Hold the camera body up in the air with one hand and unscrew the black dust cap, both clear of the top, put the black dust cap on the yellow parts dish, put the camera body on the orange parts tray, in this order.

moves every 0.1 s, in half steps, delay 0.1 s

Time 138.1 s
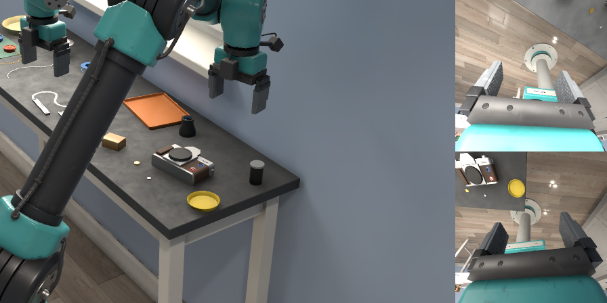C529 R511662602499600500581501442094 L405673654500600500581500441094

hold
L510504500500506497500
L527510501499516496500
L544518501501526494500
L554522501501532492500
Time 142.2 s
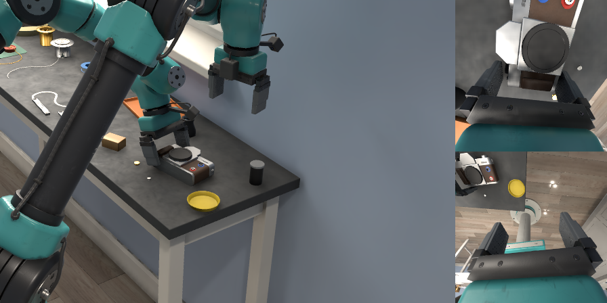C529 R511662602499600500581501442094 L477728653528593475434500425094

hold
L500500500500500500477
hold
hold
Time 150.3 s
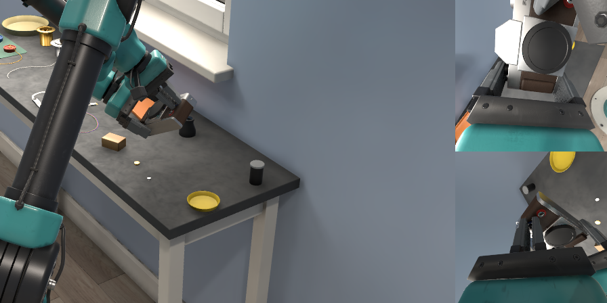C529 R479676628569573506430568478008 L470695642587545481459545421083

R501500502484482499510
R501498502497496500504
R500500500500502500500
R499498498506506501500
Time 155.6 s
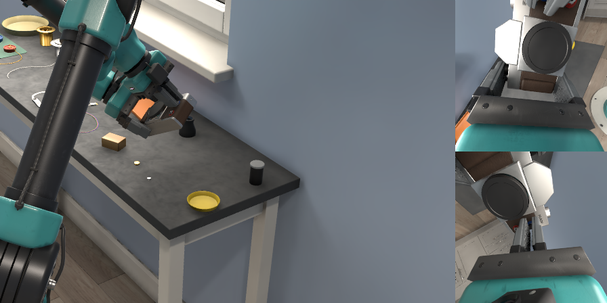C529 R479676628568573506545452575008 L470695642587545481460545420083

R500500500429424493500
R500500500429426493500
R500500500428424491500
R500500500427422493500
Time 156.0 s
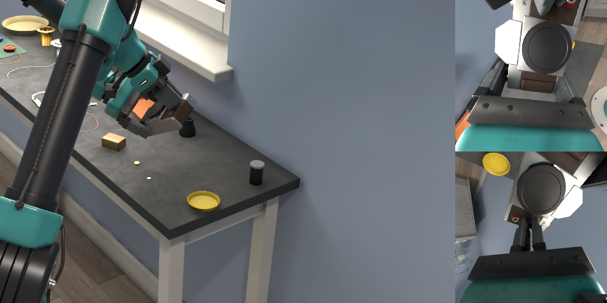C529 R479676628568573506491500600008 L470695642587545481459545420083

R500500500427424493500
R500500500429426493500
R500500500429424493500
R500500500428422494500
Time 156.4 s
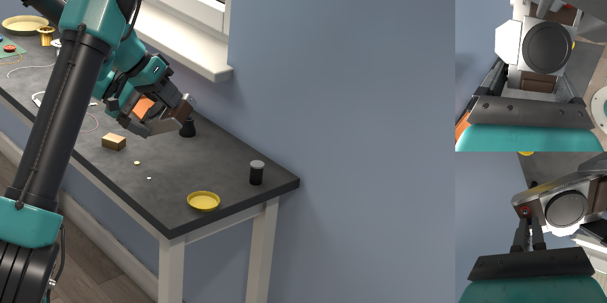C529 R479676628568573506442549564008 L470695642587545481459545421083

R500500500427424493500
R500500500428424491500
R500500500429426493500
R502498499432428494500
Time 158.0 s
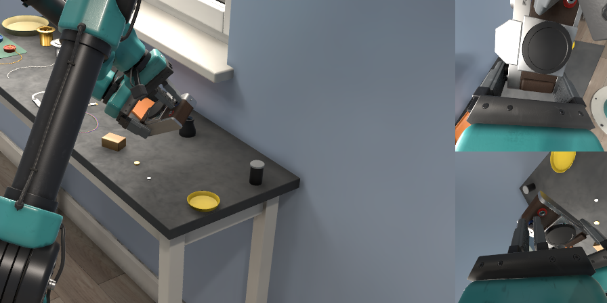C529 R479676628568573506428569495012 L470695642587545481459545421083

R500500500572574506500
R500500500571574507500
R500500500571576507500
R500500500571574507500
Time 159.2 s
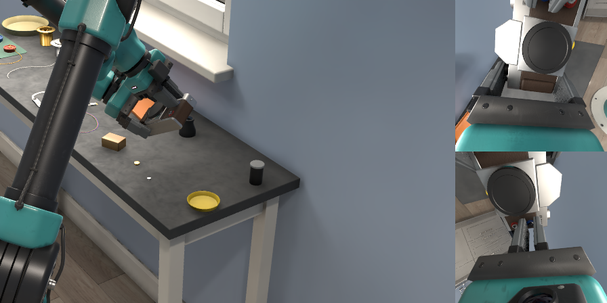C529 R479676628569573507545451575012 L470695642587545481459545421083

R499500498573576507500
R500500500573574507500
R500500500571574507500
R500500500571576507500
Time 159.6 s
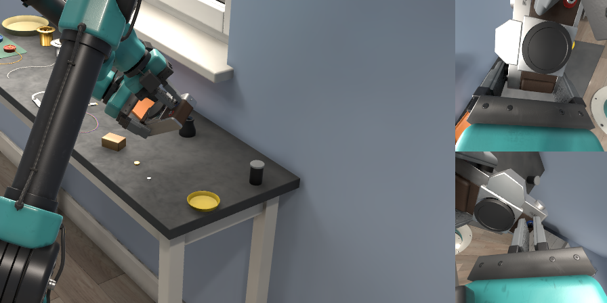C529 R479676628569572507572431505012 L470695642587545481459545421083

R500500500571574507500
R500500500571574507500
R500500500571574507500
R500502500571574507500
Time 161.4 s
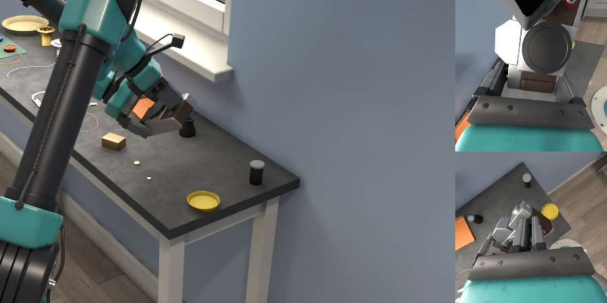C529 R479676628568573507519491402008 L470695642587545481459545421083

R500500500439436493500
R500500500428424494500
R500500500429424493500
R500500500428424491500
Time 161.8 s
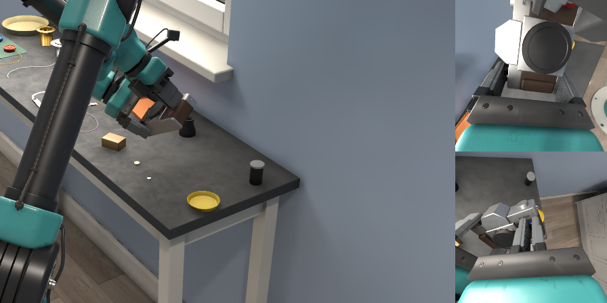C529 R479676628568573507557453432008 L470695642587545481459545421083

R500500500428424491500
R500500500429426493500
R499500498427424493500
R500500500428424491500
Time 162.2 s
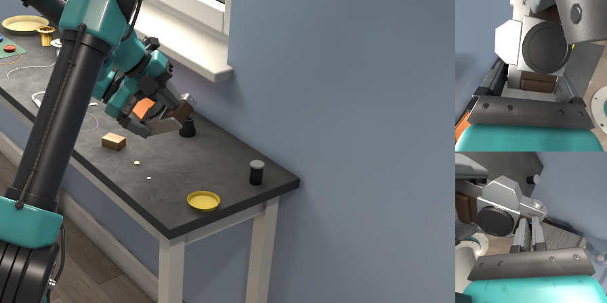C529 R479676628568573507573432505008 L470695642587545481459545421083

R500500500428424491500
R500500500428424491500
R500498500429426493500
R500498500427424493500
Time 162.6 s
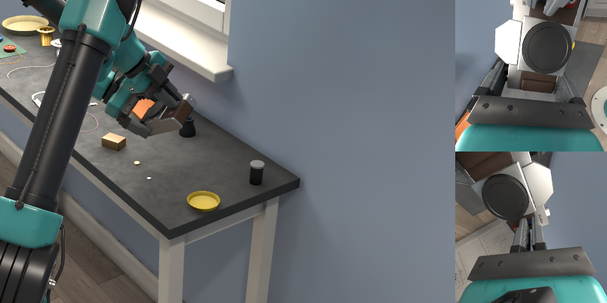C529 R479676628568573507544451575008 L470695642587545481459545421083

R500500500428424491500
R500500500429424493500
R500500500428424494500
R500500500428424491500
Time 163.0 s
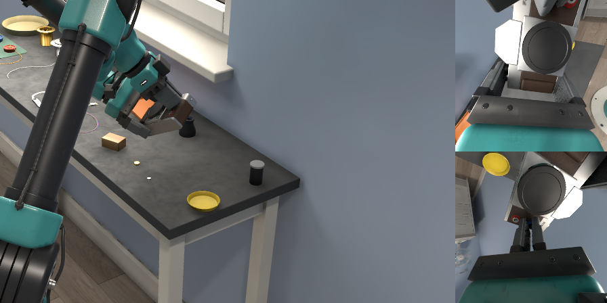C529 R479676628568573507490500600008 L470695642587545481459545420083

R500500500428424491500
R500500500428424491500
R500500500428424494500
R500500500428424494500
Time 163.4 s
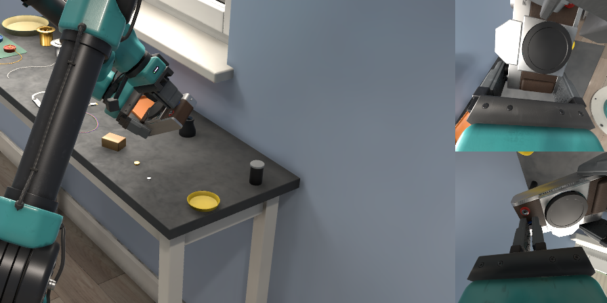C529 R479676628569572507442549564008 L470695642587545481459545420083

R500500500429424493500
R500500500429424493500
R500500500429424493500
R500500500431428492500
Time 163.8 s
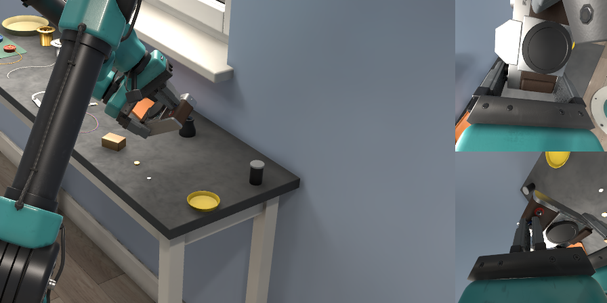C529 R479676628568573507428568491008 L470695642587545481459545421083

R500500500452450494500
R500500500482480498510
R500500500497496500504
hold
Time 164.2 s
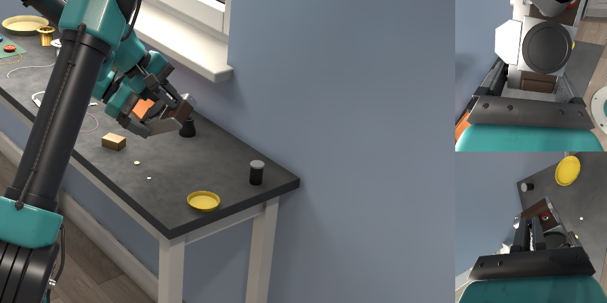C529 R479676628569573507438563452013 L470695642587545481459545421083

hold
hold
R500498500506506501500
R499496498511512502500
R499498498532534504500
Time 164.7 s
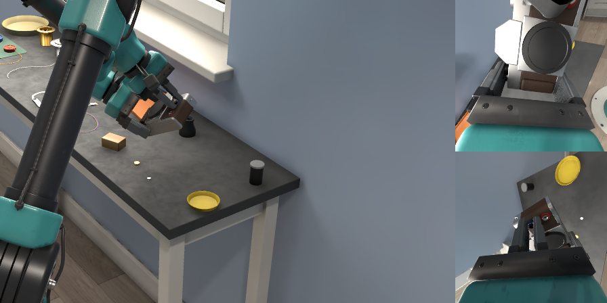C529 R479676628569573507438563454012 L470695642587545481459545421083

R500500500555558506500
R500500500568570506500
R500500500571574507500
R500500500571576507500
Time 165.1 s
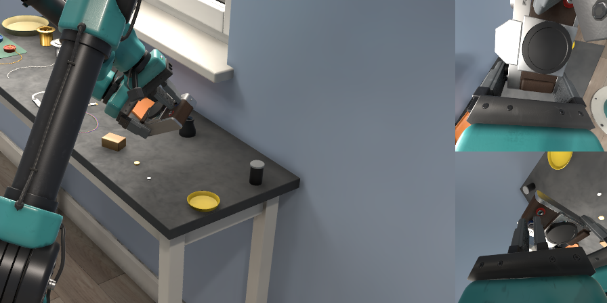C529 R479676628568573507427568504012 L470695642587545481459545421083

R500500500571576507500
R500500500571574507500
R500500500572574509500
R500500500571576507500
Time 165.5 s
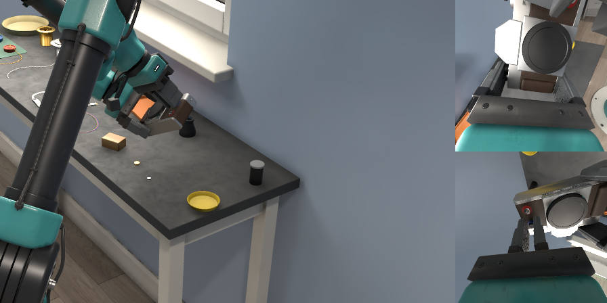C529 R479676628568573507447543574012 L470695642587545481459545421083

R500498500571576507500
R498500501571574507500
R500500500572576509500
R500500500571574507500
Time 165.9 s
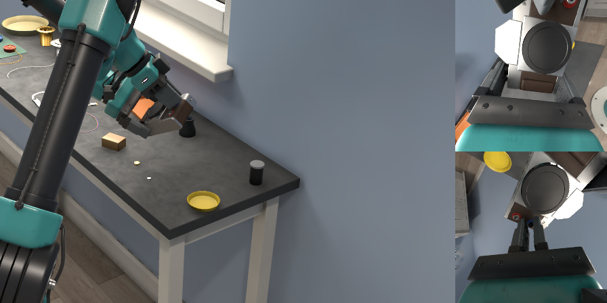C529 R479676628568573507499492600012 L470695642587545481459545421083

R500500500571576507500
R500500500571576507500
R500500500571576507500
R500500500571574507500
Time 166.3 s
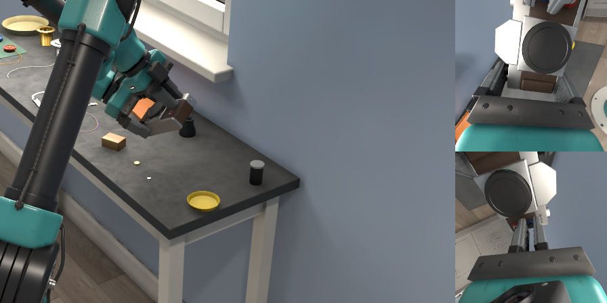C529 R479676628568573507551446567012 L470695642587545481459545421083

R500500500571574507500
R500500500571574507500
R500500500571574507500
R500500500572576509500
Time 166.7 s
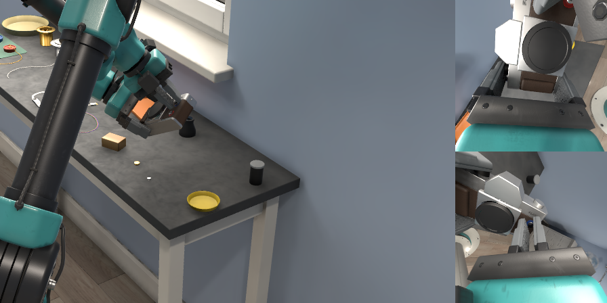C529 R479676628568573507573432496012 L470695642587545481459545421083

R500500500571574507500
R500502500571574507500
R500502500571574507500
R502502499572576509500
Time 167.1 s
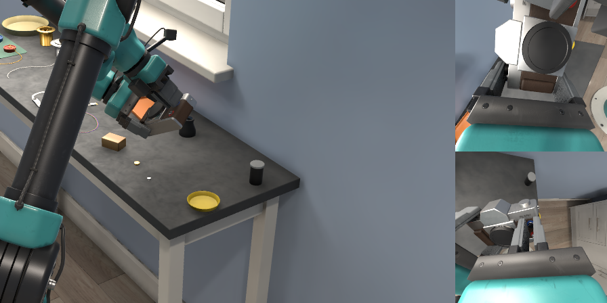C529 R479676628568573507553457427012 L470695642587545481459545421083

R502502499552556505500
R500500500523524501500
hold
hold
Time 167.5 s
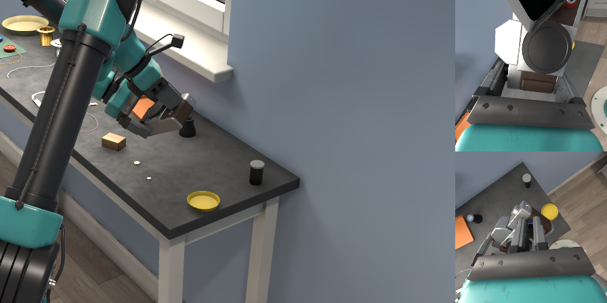C529 R479676628569572507519491402012 L470695642587545481459545421083

R500500500500500500488
hold
hold
hold
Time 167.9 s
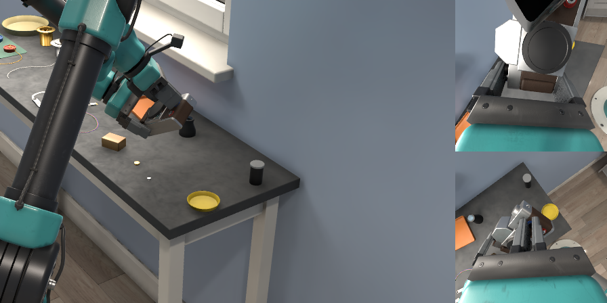C529 R479676628569572507519491402008 L470695642587545481459545421083

hold
hold
R500500500469468497500
R500500500439436493500
R500500500429426493500
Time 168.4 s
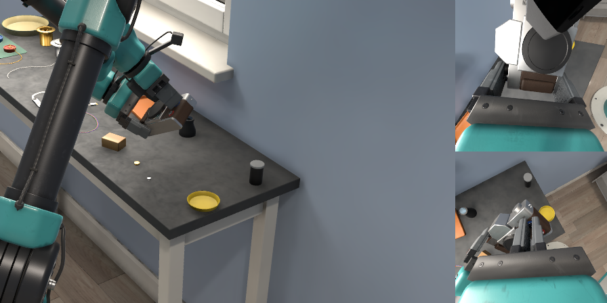C529 R479676628569573507535475410008 L470695642587545481459545421083

R500500500429426493500
R500500500427424493500
R500500500427422493500
R500500500428424494500
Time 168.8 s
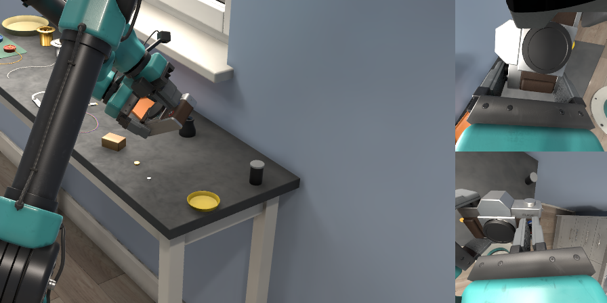C529 R479676628569573507570437466008 L470695642587545481459545421083

R500500500429424493500
R500500500428424491500
R502500499428426491500
R500500500427424493500
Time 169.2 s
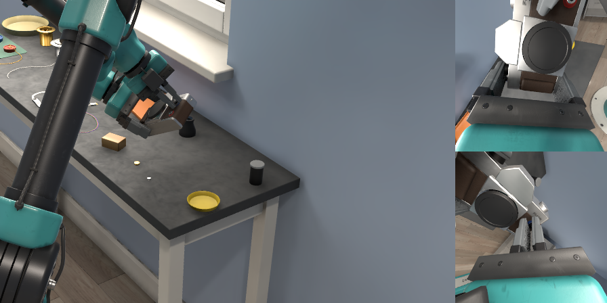C529 R479676628568573507563436543008 L470695642587545481459545421083

R500500500429424493500
R500500500429424493500
R500500500428424491500
R500500500428424491500
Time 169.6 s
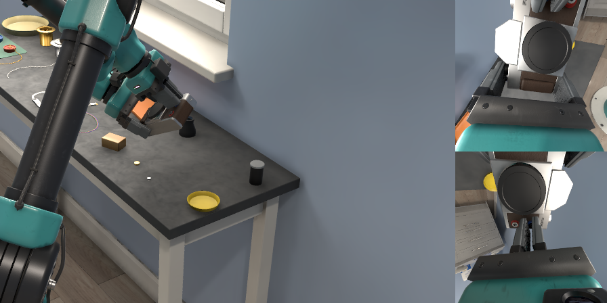C529 R479676628568573507519473594008 L470695642587545481459545421083

R500500500427424493500
R500500500429424493500
R500500500429424493500
R500500500429424493500
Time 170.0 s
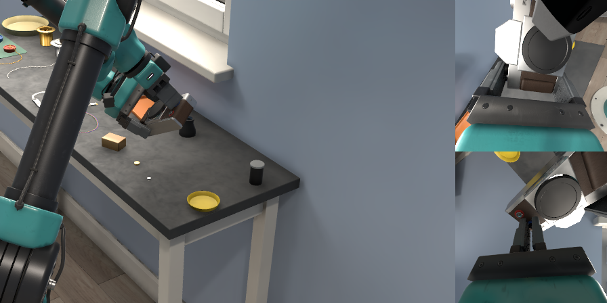C529 R479676628568573507463526589008 L470695642587545481459545421083

R500500500427424493500
R500500500428424491500
R500500500428424491500
R500500500429426493500
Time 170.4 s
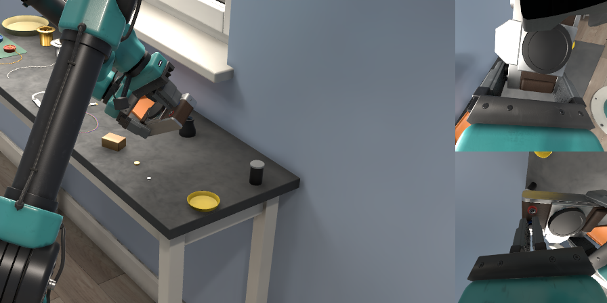C529 R479676628569572507429564530008 L470695642587545481459545421083

R500500500428426494500
R500498500429426493500
R497496500455450495500
R494494499482480498500
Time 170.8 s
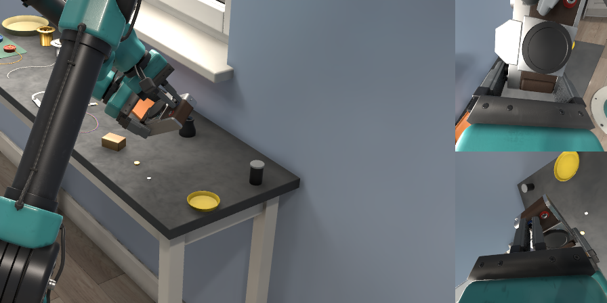C529 R479676628568573507436564457008 L470695642587545481459545421083

R494494499
hold
hold
hold
R506484488 L483496517494494502500
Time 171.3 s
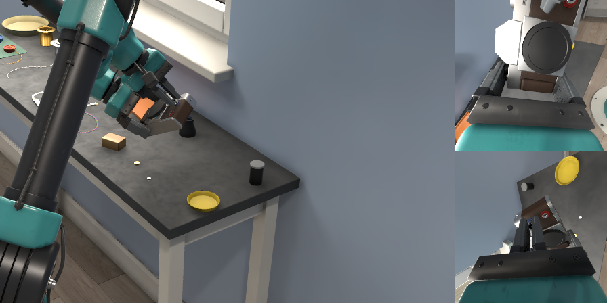C529 R478675628568573507438562452008 L470695642587545481459545421083

R513470474501502502500 L466496536490488507500
R520482466504512509500 L464494542484484511500
R526508467506522515500 L472492537480482516500
R525524473508526519500 L477490530478482518500
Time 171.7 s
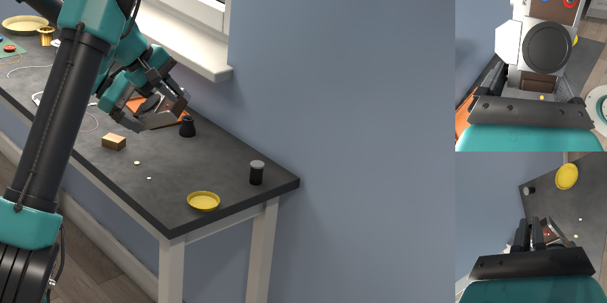C529 R481671624566575505435561456008 L465695648586549485463537415083

R523534477508528519500 L479490526478480518500
R522540480509528520500 L481492525478478518500
R522542482509528520500 L484492523478478518500
R521542485509528520500 L486494525480478516500
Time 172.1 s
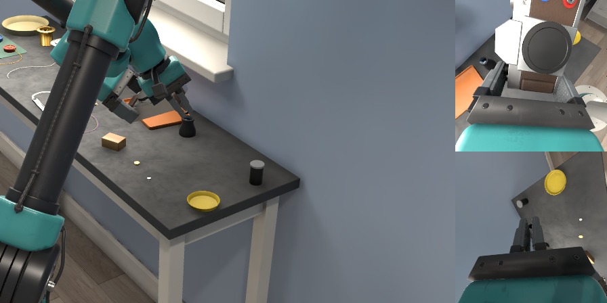C529 R486678618555583498419553474008 L460694654580559489473518405083

R520544486509526520500 L486494525481476515500
R519546485509526520500 L486494525480474514500
R519544485508528519500 L489494522480474514500
R518544487509528520500 L488496525480474514500
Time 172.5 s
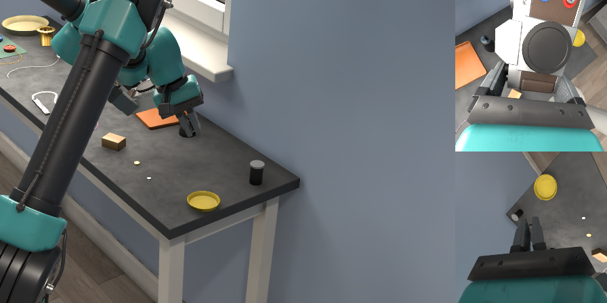C529 R490688615541591494409541496008 L457693659573567493490501401083

R518546487509528520500 L490498524482474513500
R518548487509528520500 L490500524481474511500
R516548489509528520500 L490502524481472511500
R515550490509526520500 L490504524484472511500
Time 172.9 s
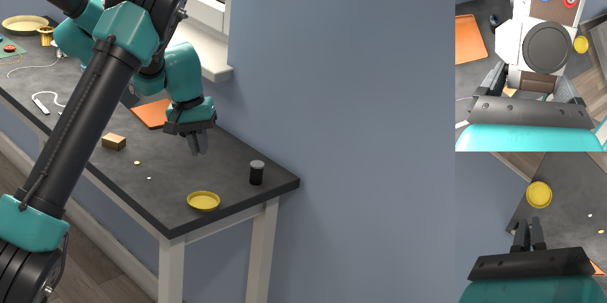C529 R494698612525597493405526518008 L454693665566575497511486402083

R513552491508526519500 L493502525485474510500
R510560493508526519500 L496504525484472511500
R505564497508526519500 L496506525484472511500
R500556497507522514500 L498506521485472510500
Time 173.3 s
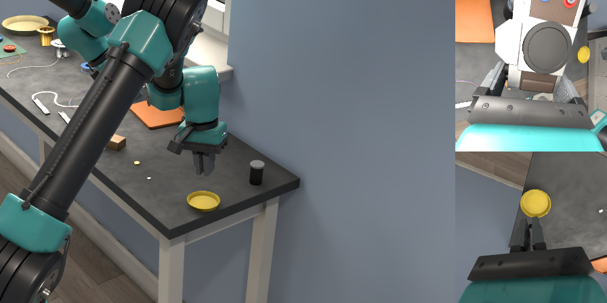C529 R497710610509600496408510539008 L452695670559581500534475409083

R497546500505516511500 L499508523485472510500
R498524501505508507500 L499506523488474511500
L499506520491478508500
L500502510495486503500
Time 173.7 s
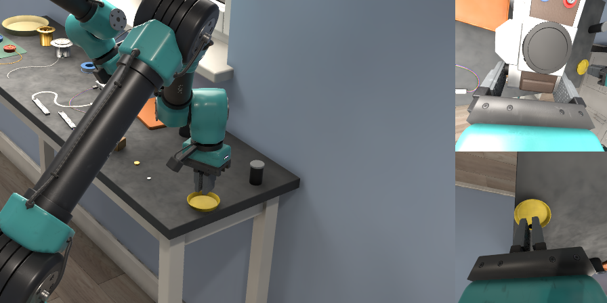C529 R497720610500600500413500550008 L452697676550586502554470422083

R500500500
hold
hold
hold
R498518501 L502504510496488505500
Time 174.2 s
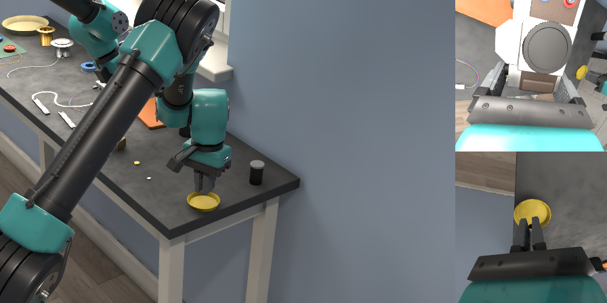C529 R497720610500600500413500550008 L452698677548588502560469426083

R498536504 L502510520491476511500
R498538504 L505514525490470514500
R498530501 L505514525493468515500
R499520498 L508516526493466515500
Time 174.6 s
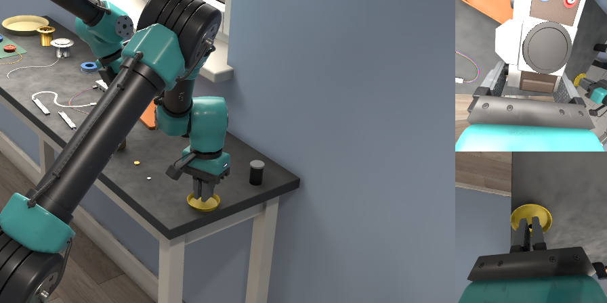C529 R497726611500600500413500550008 L452700681540591504573470438083

R500510500 L508516526496466515500
L509518528499466516500
R502502499500500500510 L511518526500466514500
R502502499500500500504 L514518527502466513500
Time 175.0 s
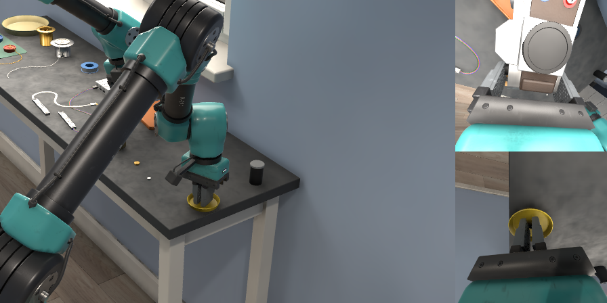C529 R497728611500600500413500550008 L454705686527596508589478461083

L515518526503466515500
L517520527506466515500
R499496498 L517520527509466513500
R499480498 L518520526512466511500
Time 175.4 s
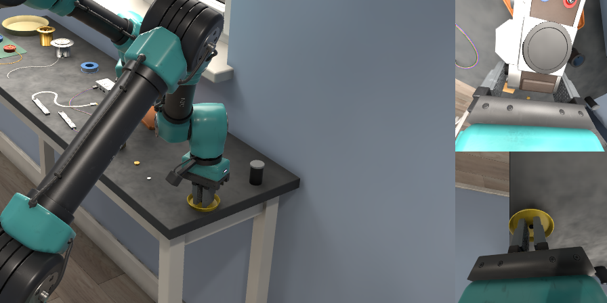C529 R497729611500600500413500550012 L457709692512598514598490486083

R500462500500500500514 L520520525512466511500
R503442500 L523522526514466510500
R503430498498500501540 L524522527518466509500
R508428494500500500540 L523520526520468508500
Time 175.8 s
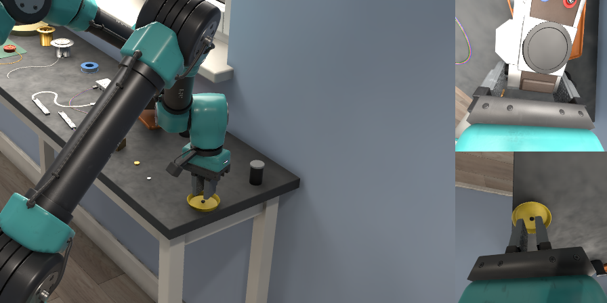C529 R497721611500600500413500550022 L462715698498597523599499512083

R515432490500500500540 L523520526519468506500
R518444487500500500540 L520516522518472505500
R515456490500500500540 L516514516517480503500
R510476493498500501536 L510506508511490502500
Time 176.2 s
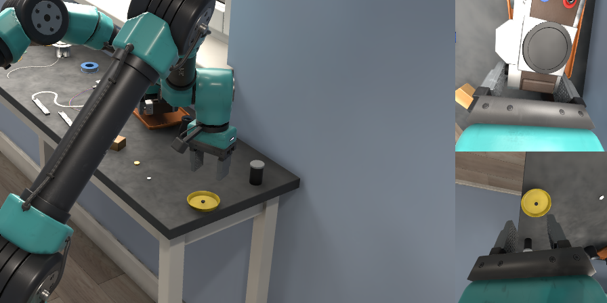C529 R500706609500600500413500550058 L466720703487593534594501535083

R503494498 L504500502
hold
hold
R500500500 L509502506503496500500
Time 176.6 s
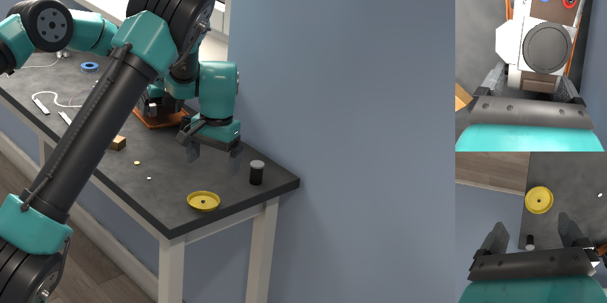C529 R501703608500600500413500550094 L468721704485592537592500539083

L518506512504494502500
L521512512502494503500
L518514512501494502500
L512518506
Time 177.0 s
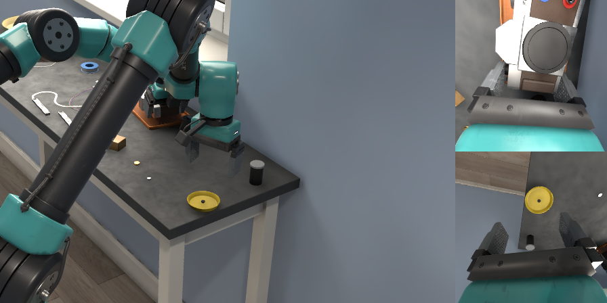C529 R501703608500600500413500550094 L471723706483591537591500543083

L505518504
L502512503503500500500
L501506502
hold
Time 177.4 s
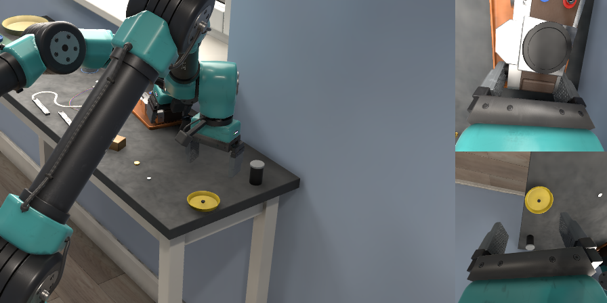C529 R501703608500600500413500550094 L472727707482591536590500544083

hold
L500498500
hold
L500500500500500500510
L500500500500500500507
L500500500
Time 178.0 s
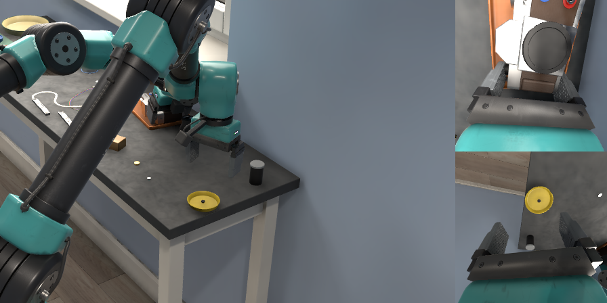C529 R501703608500600500413500550094 L472727707482591536590500544083

hold
L502498499
L504488495
L505476489
